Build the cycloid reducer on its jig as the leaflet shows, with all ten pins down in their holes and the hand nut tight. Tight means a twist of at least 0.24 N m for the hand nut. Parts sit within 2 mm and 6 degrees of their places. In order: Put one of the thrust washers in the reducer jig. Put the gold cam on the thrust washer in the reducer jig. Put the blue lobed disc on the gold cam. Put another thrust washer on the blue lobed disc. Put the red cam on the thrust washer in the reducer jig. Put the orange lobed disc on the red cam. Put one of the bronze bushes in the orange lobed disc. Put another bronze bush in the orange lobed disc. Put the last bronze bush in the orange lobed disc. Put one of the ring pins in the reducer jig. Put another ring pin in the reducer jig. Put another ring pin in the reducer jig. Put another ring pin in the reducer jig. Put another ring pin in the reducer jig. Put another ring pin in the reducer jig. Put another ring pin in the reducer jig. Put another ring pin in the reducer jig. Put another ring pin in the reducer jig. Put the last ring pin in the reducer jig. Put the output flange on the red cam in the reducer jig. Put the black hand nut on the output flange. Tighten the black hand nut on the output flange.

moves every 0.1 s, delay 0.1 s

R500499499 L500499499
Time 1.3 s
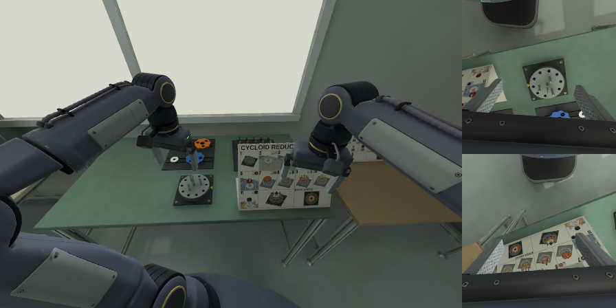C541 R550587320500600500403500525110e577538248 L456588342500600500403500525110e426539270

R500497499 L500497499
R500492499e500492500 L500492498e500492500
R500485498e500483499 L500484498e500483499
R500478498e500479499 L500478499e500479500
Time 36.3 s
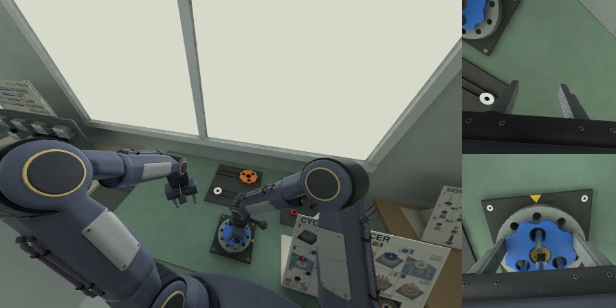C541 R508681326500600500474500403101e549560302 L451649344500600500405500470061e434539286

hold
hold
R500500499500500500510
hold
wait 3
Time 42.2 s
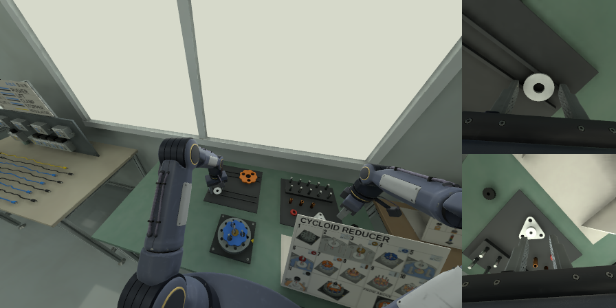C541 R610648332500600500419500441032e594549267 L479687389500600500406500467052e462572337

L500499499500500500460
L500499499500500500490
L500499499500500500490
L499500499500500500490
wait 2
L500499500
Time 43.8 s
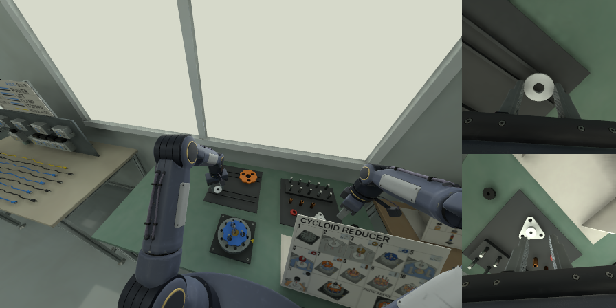C541 R610648332500600500419500441032e594549267 L481679384500600500405500468045e462564330

L514483461
L516481457500501500500
L517480455499502500500
L517480453
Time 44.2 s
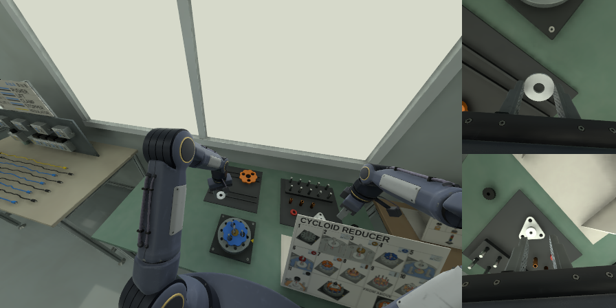C541 R610648332500600500419500441032e594549267 L486673370500600500405500468045e463555322

L516480453499501500500
L516481455500501500500
L516481456500501500500
L516482457499502500500
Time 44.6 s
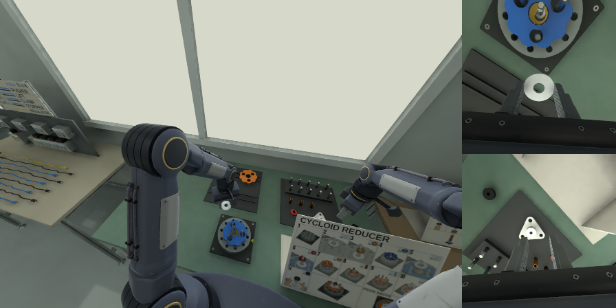C541 R610648332500600500419500441032e594549267 L494664350500600500404500470045e463546309

L514484461
L511487466
L509495473
L507503480500501500500
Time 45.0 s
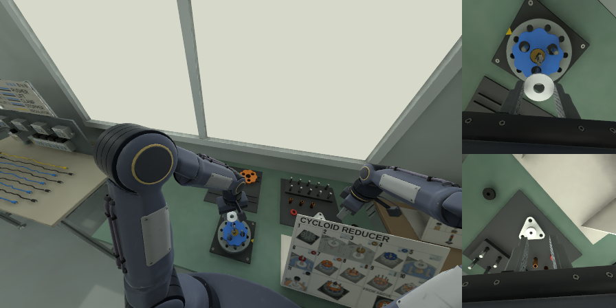C541 R610648332500600500419500441032e594549267 L500657333500600500404500472045e462540298

L504509488
L501510495
L499507498
L499502499
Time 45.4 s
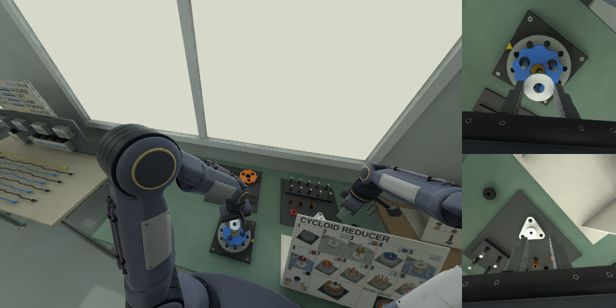C541 R610648332500600500419500441032e594549267 L502660328500600500404500473045e465540297

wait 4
L499500500
hold
hold
hold
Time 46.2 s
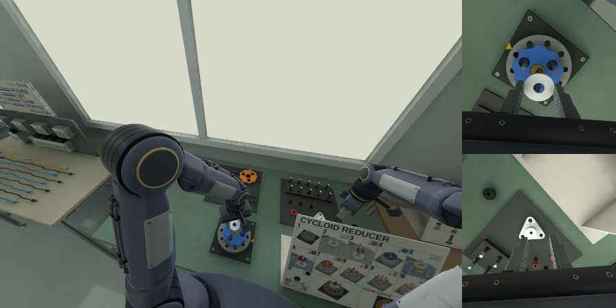C541 R610648332500600500419500441032e594549267 L502661328500600499404500473045e465540297

L499505499
L499512499
L499520499
L499524499
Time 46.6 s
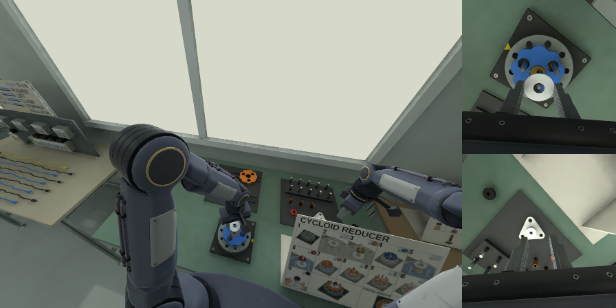C541 R610648332500600500419500441032e594549267 L502665328500600499404500473045e467541299

L499523499
L499519499
L499515499500500499500
L499512500
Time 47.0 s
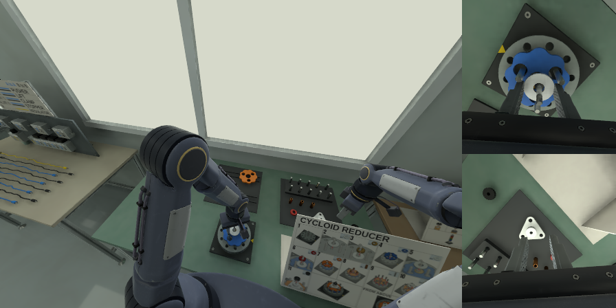C541 R610648332500600500419500441032e594549267 L502674328500600499404500473045e474545305

L499509500
L499507499
L499504499
hold
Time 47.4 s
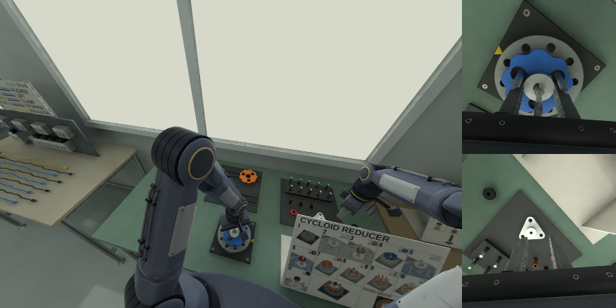C541 R610648332500600500419500441032e594549267 L502678328500600499404500473045e477548308

hold
hold
L499499499500500500510
hold
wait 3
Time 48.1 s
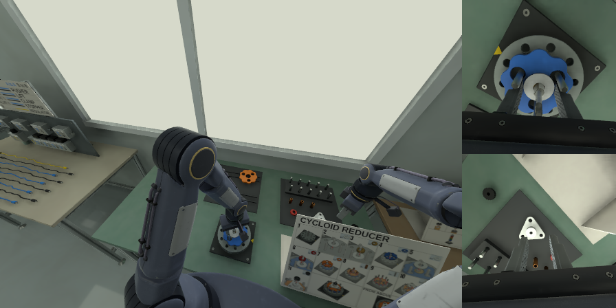C541 R610648332500600500419500441032e594549267 L502679328500600499404500473054e477548308

hold
L500496500
L500488500
L499478499
L499468499
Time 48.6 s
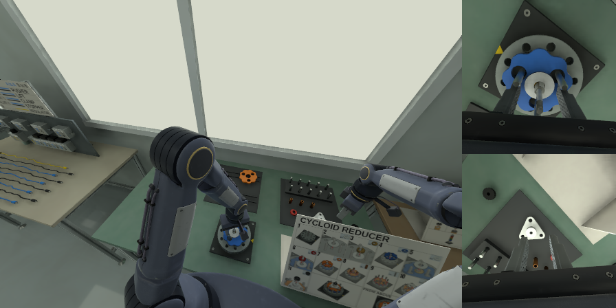C541 R610648332500600500419500441032e593549267 L502676328500600499404500473055e476547307

L500463500
L502462501500501500500
L509469505500504500490
L520481511500508500500
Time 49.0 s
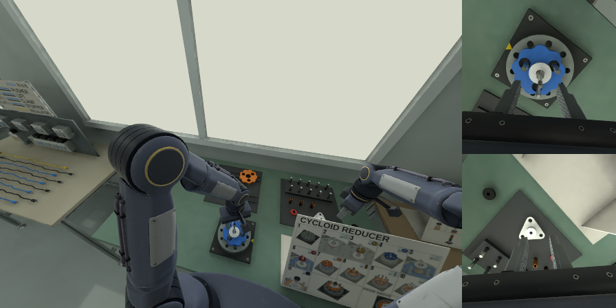C541 R610648332500600500419500441032e594549267 L503661328501600499404500473055e465541298

L529494516500510501500
L533506519500511501500
L537513521500513500500
L540516523500515499500
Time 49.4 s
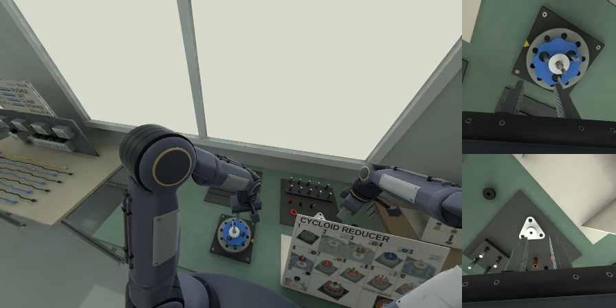C541 R610648332500600500419500441032e594549267 L514658335500600499401500487045e471543301

L542517524501515499500
L543518524501516500500
L544518523500516500500
L546518522500516499500
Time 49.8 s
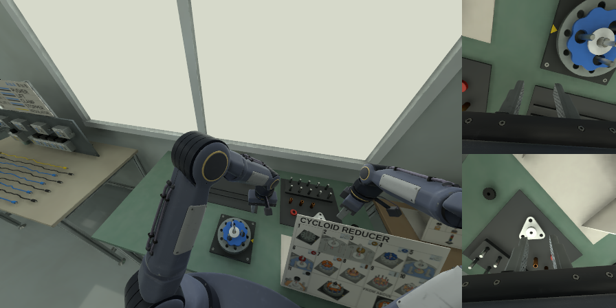C541 R610648332500600500419500441032e593549267 L532665345499600499400499510045e485554312

L546518519501516499500
L546517515501516499500
L549517511501516499500
L549518508501516499500
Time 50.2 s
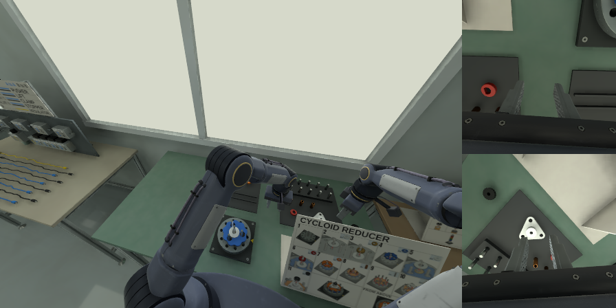C541 R610648332500600500419500441032e593549267 L553673353499600499406500533045e499569319

L545516504501515499500
L540514500500513499500
L530510499500510499500
L519507498501506499500
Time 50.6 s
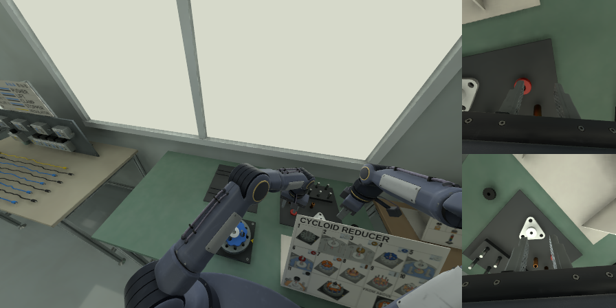C541 R610648332500600500419500441032e593549267 L573680356500600499416500554045e511587321

L511503499501504500500
L504500499
hold
hold
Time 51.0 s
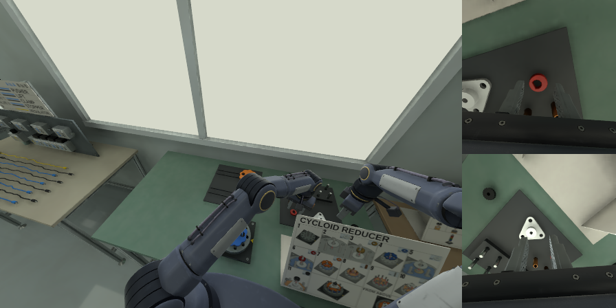C541 R610648332500600500419500441032e593549267 L579683356499600500419500559045e516594320

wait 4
L498499499
hold
hold
hold
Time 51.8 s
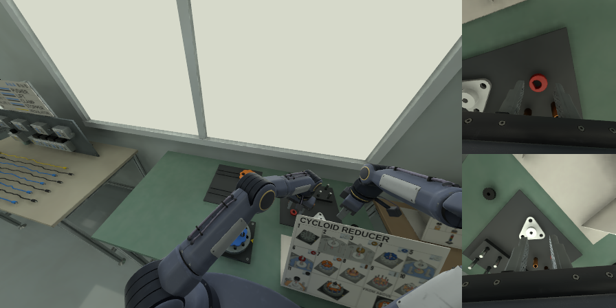C541 R610648332500600500419500441032e593549267 L578682356500600500419500559045e516593320

L499501499500502499500
L499504499500504499500
L499507499500505500500
L499510499500504500500
L499512499
